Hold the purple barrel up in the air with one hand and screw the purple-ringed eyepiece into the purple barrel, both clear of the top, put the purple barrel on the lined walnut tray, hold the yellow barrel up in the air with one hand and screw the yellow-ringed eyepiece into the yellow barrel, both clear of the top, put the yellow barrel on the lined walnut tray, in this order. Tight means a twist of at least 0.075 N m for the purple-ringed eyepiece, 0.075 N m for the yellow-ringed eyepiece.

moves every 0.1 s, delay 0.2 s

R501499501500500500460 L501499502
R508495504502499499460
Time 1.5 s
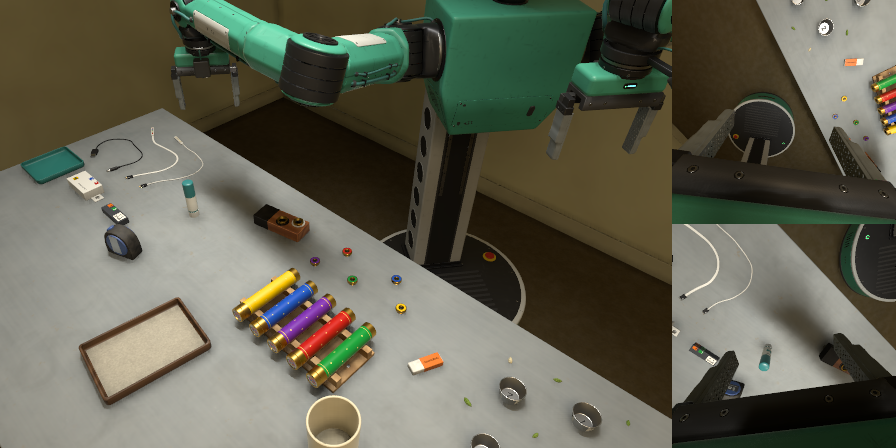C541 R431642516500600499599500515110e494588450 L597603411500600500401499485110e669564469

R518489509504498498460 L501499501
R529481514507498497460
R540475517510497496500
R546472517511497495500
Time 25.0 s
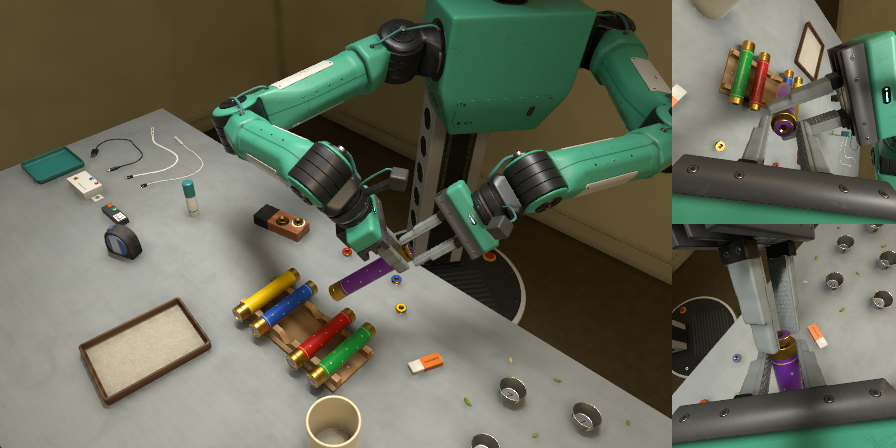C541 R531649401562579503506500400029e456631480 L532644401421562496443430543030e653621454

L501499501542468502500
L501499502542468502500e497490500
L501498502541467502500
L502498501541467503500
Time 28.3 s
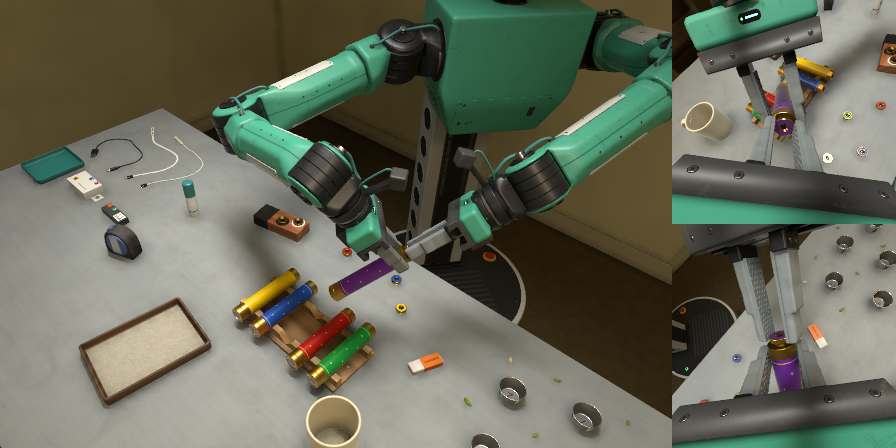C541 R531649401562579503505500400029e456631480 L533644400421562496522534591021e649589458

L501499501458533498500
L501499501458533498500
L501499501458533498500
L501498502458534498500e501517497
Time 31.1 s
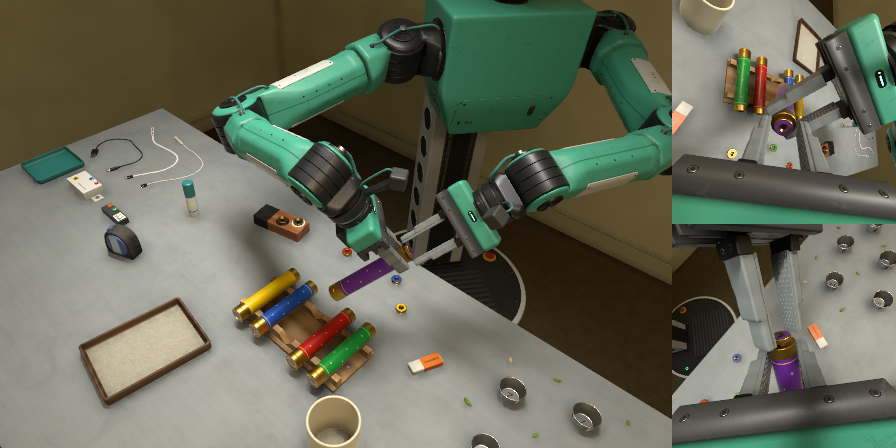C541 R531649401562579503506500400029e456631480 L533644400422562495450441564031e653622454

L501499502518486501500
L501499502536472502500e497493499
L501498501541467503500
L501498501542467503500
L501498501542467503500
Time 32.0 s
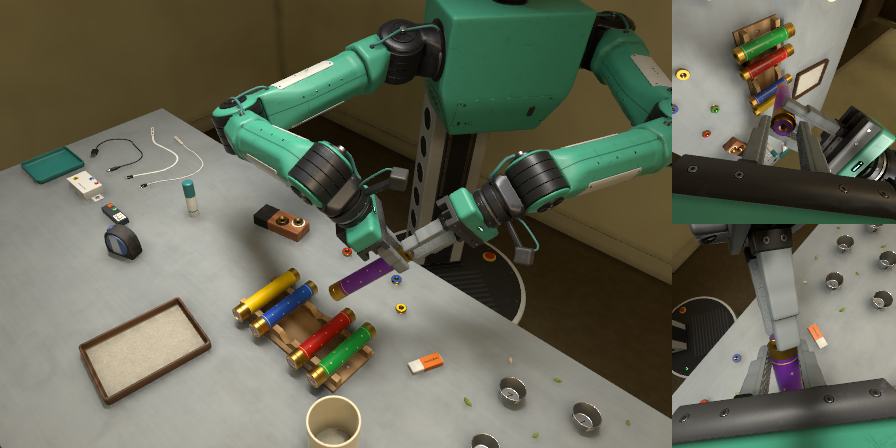C541 R531649401562579503506500400029e456631480 L533644400421561496447429454031e654617454

L501498501542466503500
L501499502542467502500
L501499502542467502500
L501498502542467503500
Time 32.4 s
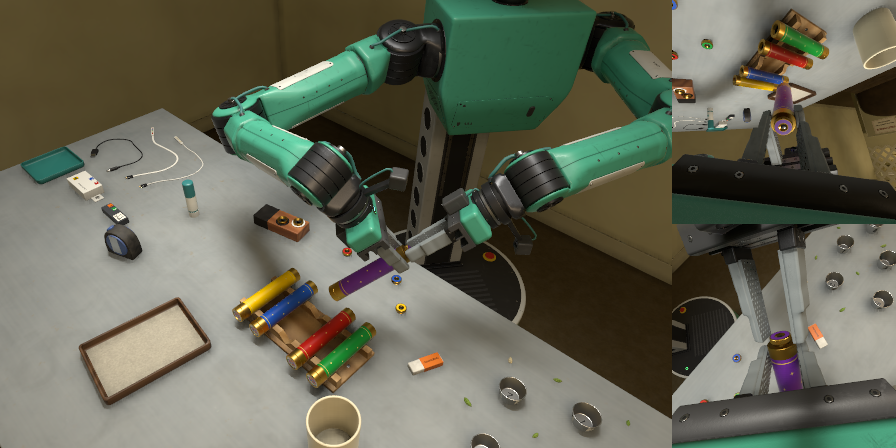C541 R531649401562579503506500400029e456631480 L533644400421561495488477403031e655612454

L501498501542467503500
L501499501542467502500e495487502
L501499502542467502500
L501499502542467502500
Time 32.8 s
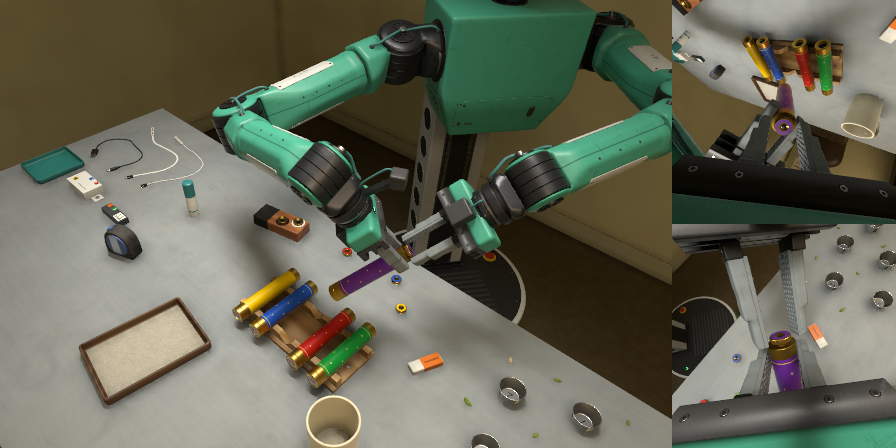C541 R531649401562579503506500400029e456631480 L533644400421561496536540416031e654607454

L501499502542467502500
L501499501542467502500
L501499501542467503500
L501498502542467502500
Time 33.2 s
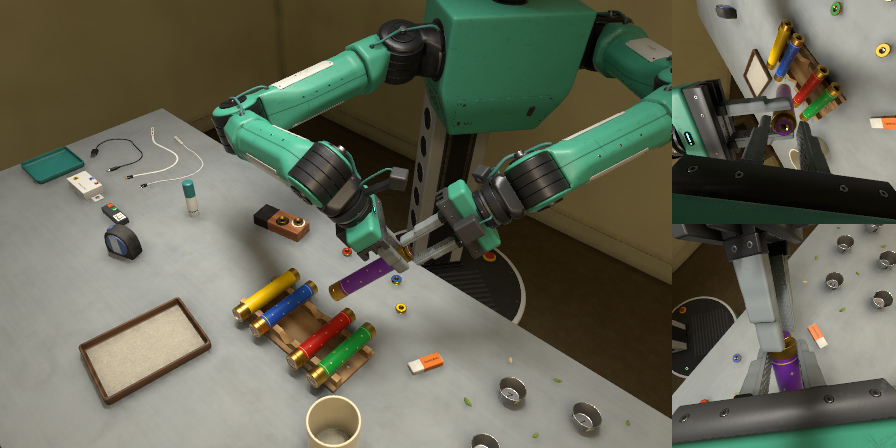C541 R531649401562579503506500400029e456631480 L533644400421562496561577483031e653600455

L501499502542467502500
L501498502542467502500e490484505
L501499502539469502496
L501498501524481501500
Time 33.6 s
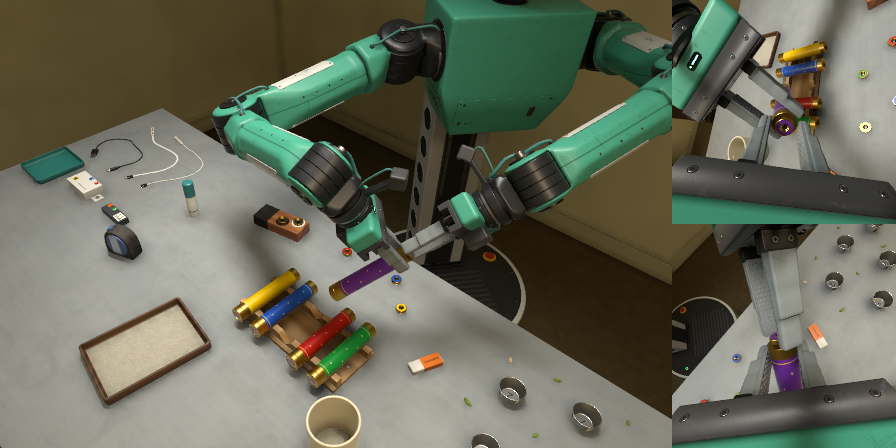C541 R531649401562579503506500400029e456631480 L533644400421561496546564561031e651594456

L501499502508494500496
L502499501501499500500
L501499501500500500496
hold
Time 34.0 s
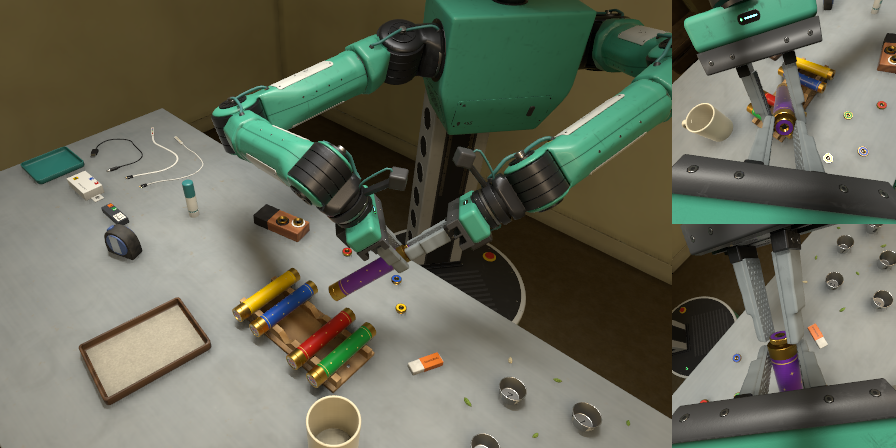C541 R531649401562579503506500400029e456631480 L533644400421562496522535591023e649589458

L501499502500500500496
L501499502497502500500
L501499502481514499496
L501499501465527498500
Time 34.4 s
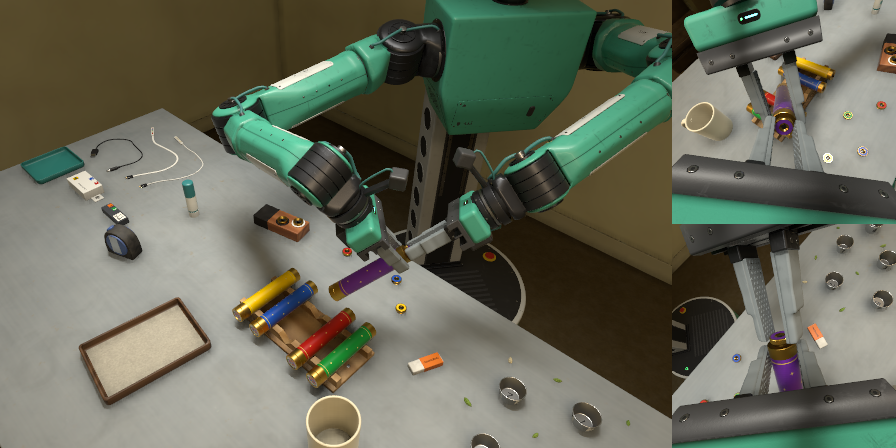C541 R531649401562579503505500400029e456631480 L533644400421562496522535591021e649589458

L501499501459533498500
L501499501458533498500
L501499501458533498500
L501498502458534498500
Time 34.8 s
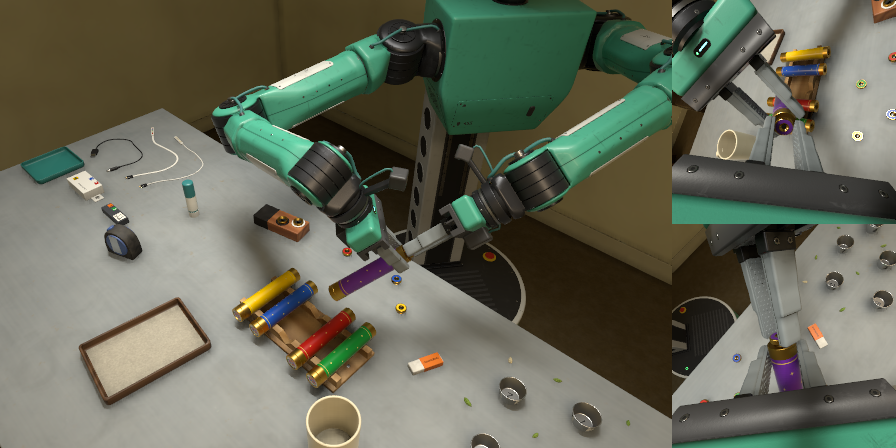C541 R531649401562579503505500400029e456631480 L533644400421562496549567555021e651594457

L501498502458533498500
L501499501458533499500
L501499501458534499500
L501499501458533498500
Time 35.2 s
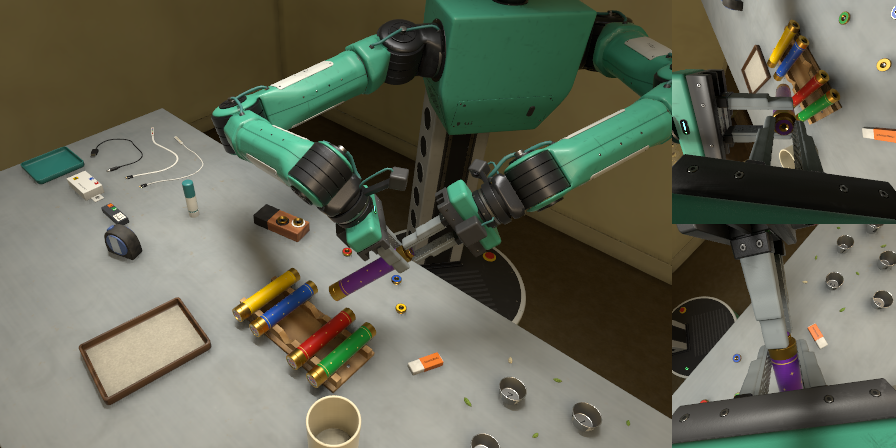C541 R531649401562579503506500400029e456631480 L533644400422562495561576477021e653600455

L501498501457533498500
L501498502457533498500
L501499502458533498500
L501499501458534498500
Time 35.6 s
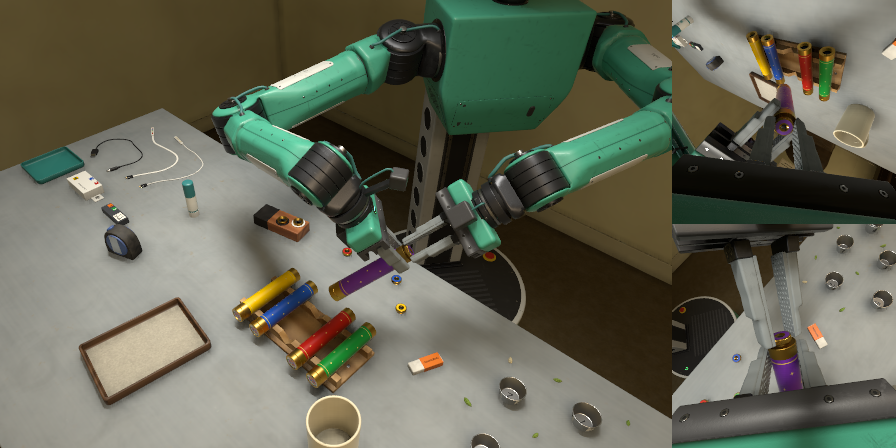C541 R531649401562579503505500400029e456631480 L533644400422562495533535412021e654607454

L501499501458534498500
L501498501458533498500e497512500
L501498501458533498500
L501499502458533498500
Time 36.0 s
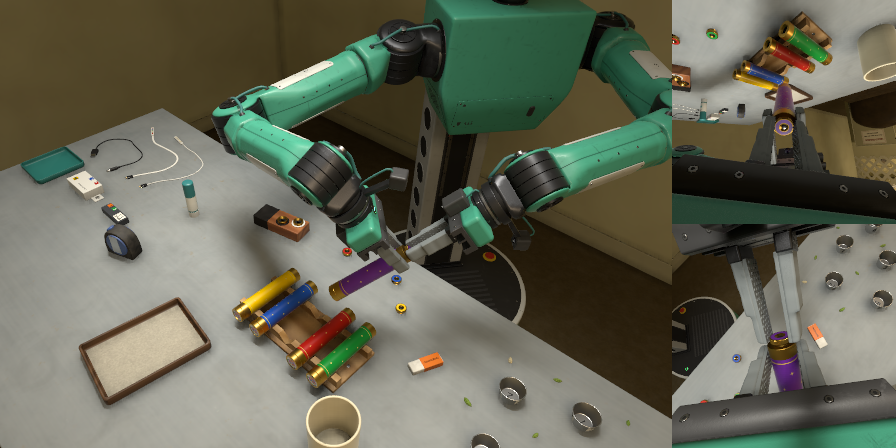C541 R531649401562579503505500400029e456631480 L533644400421562496483472406021e654614454

L501499501457533498500
L501498501457534498500
L501498501458534498500
L501498501458533498500
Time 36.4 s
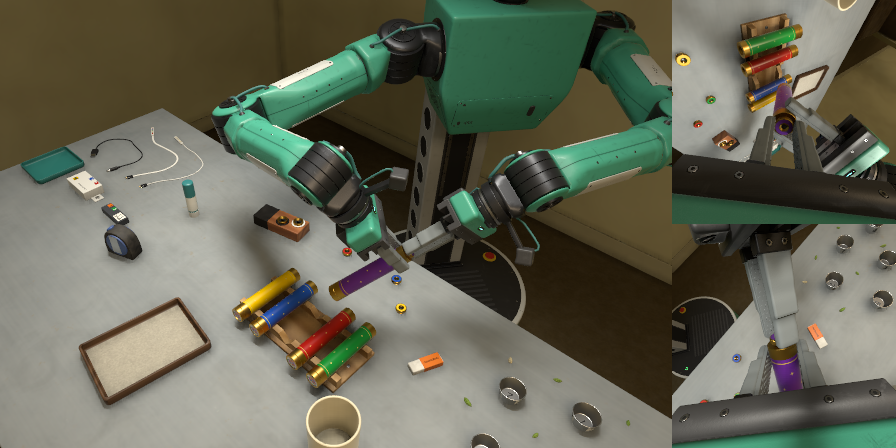C541 R531649401562579503505500400029e456631480 L533644401421561495445427460021e654618454

L501499501457533498500
L501498501460531498510
L501498501476519499509
L501498501492506500500
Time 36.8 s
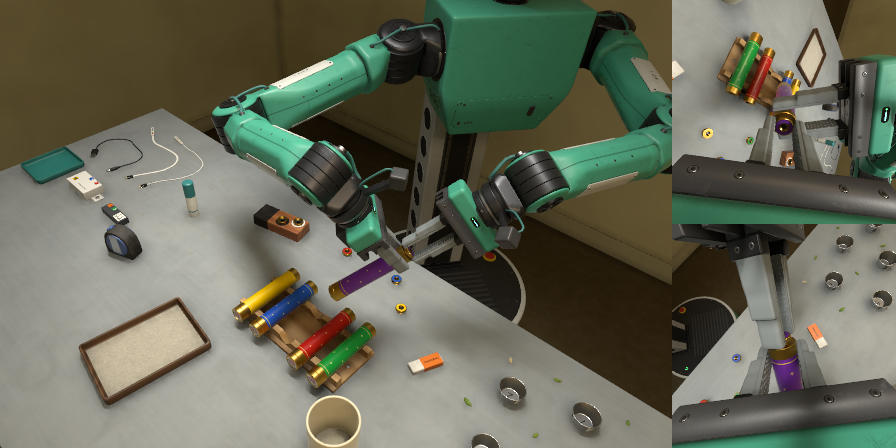C541 R531649401561579503505500400029e456631480 L533644400421562496442429541021e653622454

hold
hold
hold
hold
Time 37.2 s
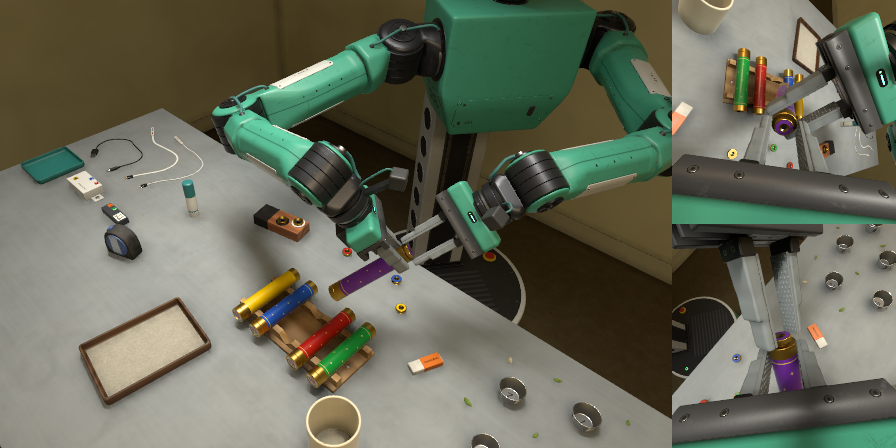C541 R531649401562579503505500400029e456631480 L533644400421562496451441564028e653623454

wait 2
L501499502518486501500e499495500
L501499502536472502500
L501499502541467502500
L501499501542467502500
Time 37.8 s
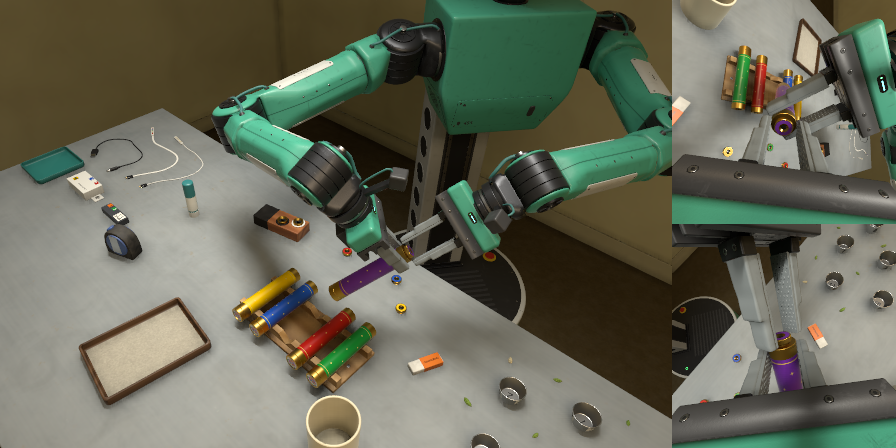C541 R531649401562579503506500400029e456631480 L533644400421562496446434552030e653622454

L501499501542467503500
L501498502542466503500
L501498502542466502500
L501499502542467502500
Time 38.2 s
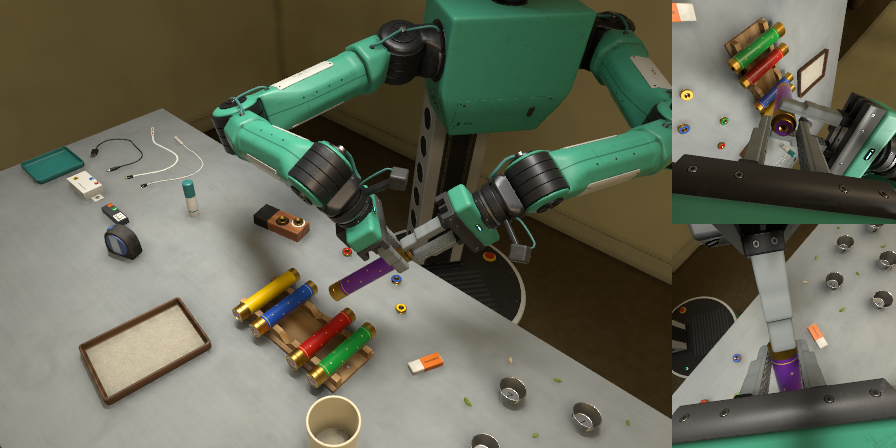C541 R531649401562579503506500400029e456631480 L533644400421561496442423473030e654619454

L501499501542467503500
Re502502498 L501499501542467503500e498489500
L501499502542467502500
L501498502542467502500
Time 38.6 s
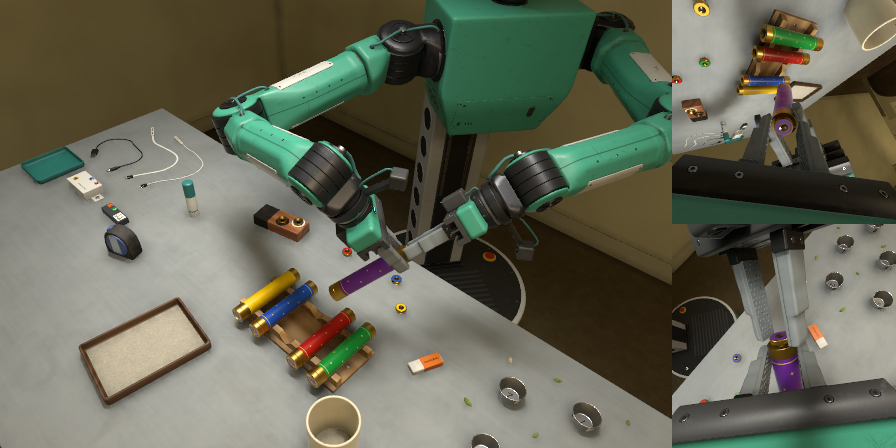C541 R531649401562579503506500400029e456631480 L533644400421561495475462411030e654615454

L501498502542467503500
L501498501542467503500
L501499501542467502500
L501499502542467502500
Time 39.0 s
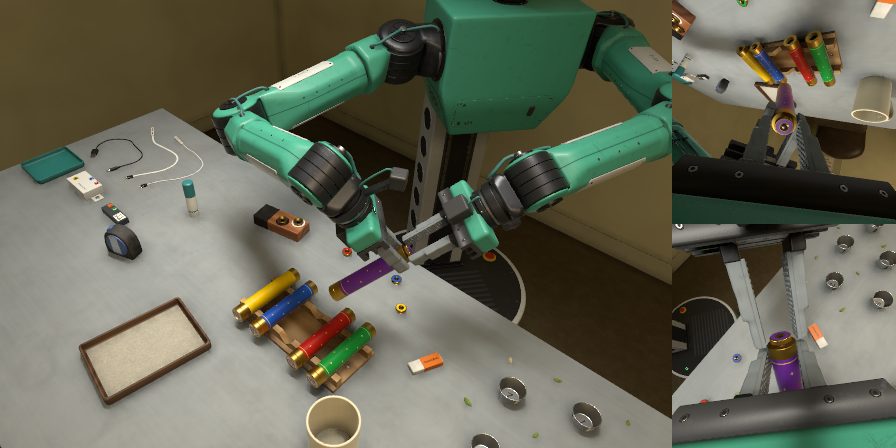C541 R531649401562579503506500400029e456631480 L533644401421561496525525406030e654609454

L501499502542467502500
L501498501542467502500
L501498501542467502500
L501499502542466502500e492484503
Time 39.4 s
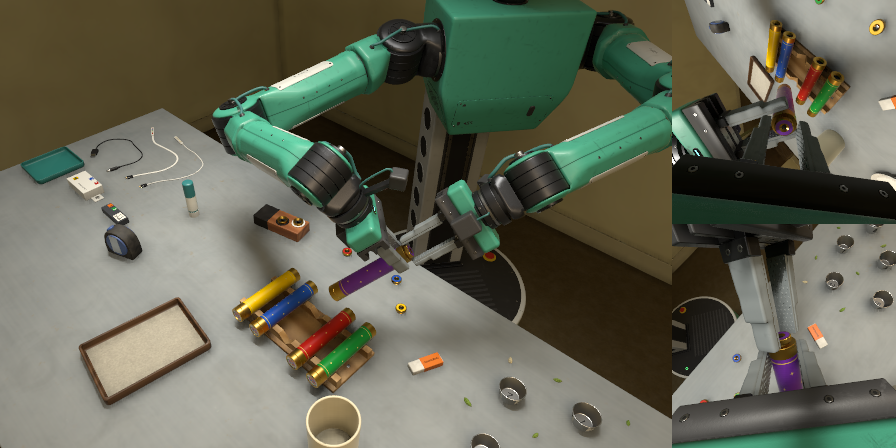C541 R531649401562579503506500400029e456631480 L533644400421561496558572463030e654603455

L501499502542467502500
L501498502542467503500
L501499502542467502500
L501499502539469502496
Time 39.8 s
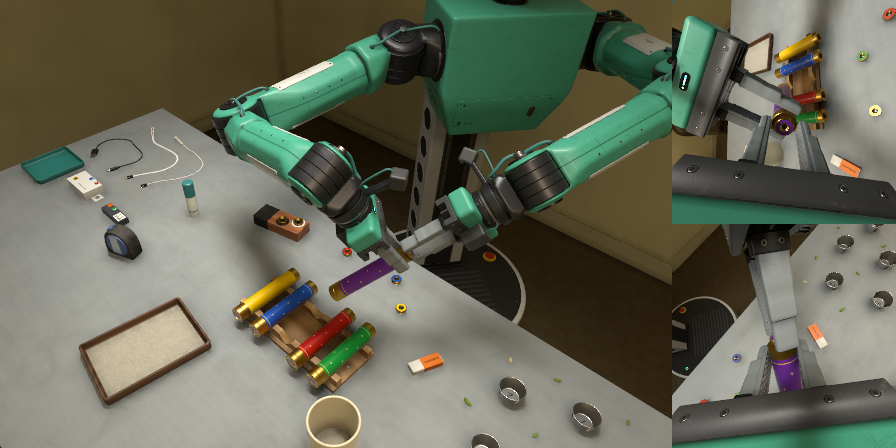C541 R531649401562579503506500400029e456631480 L533644400421562496554572543030e652596456

L501498501524481501500
L502499501509494500496
hold
L501499501499500500496
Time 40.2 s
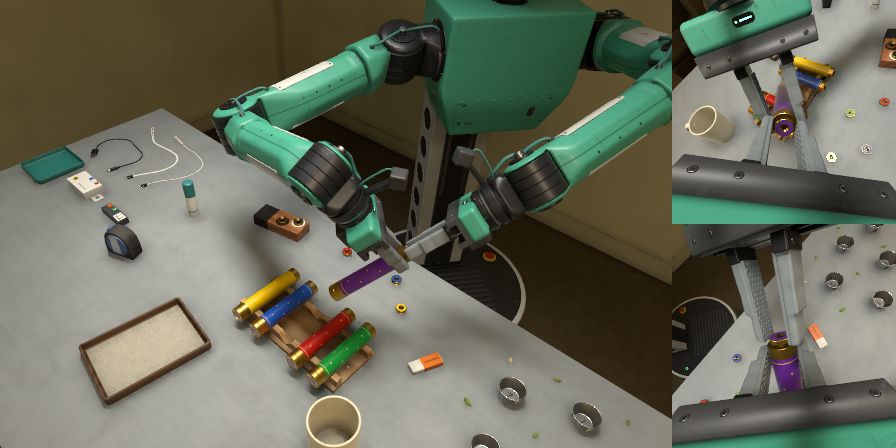C541 R531649401562579503506500400029e456631480 L533644400421561495524538589026e650590457

hold
L501498502500500500496
hold
L501499501497502500505
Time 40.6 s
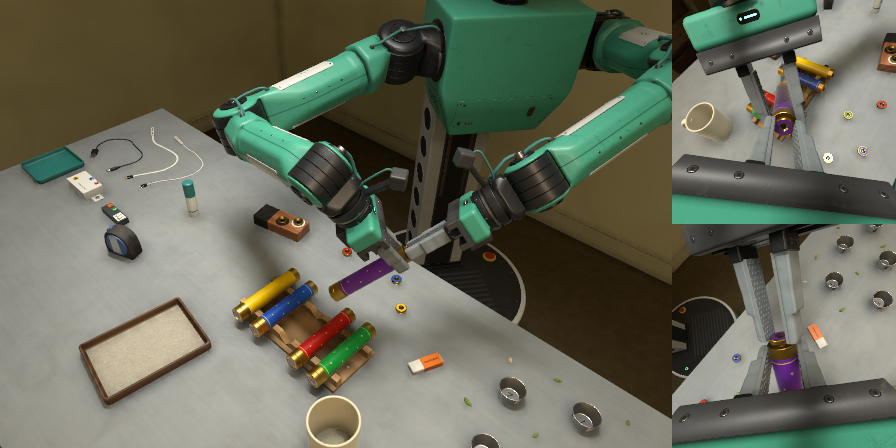C541 R531649401562579503506500400029e456631480 L533644400421562496522535591021e649590457

L501499501481514500500
L501499501465527499500
L501499501459532498500
L501499501458533498500
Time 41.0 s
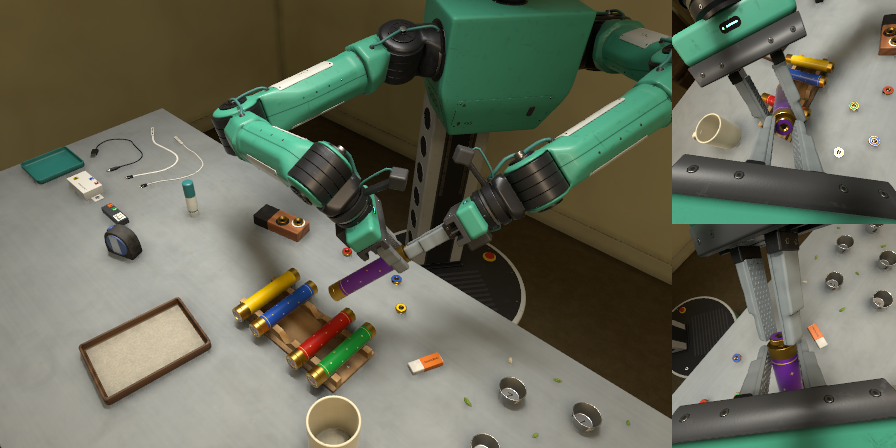C541 R531649401562579503506500400029e456631480 L533644400421562496531545584021e650592457

L501499502457533498500
L501499502457533498500
L501498502458533498500
L501498501458533498500
